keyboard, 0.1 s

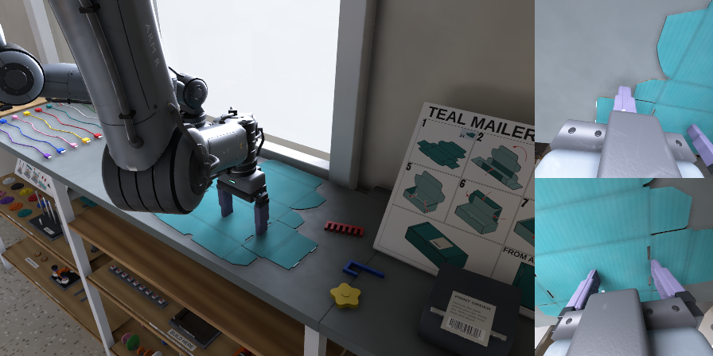R -62 550 740, 1 100 0, 76 0 -65, 92. L -189 539 948, 0 100 1, 75 0 -66, 0. Base. Camera 565, -1 52 86, 100 2 0

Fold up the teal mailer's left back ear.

R> z2 L> d1 f4 s1
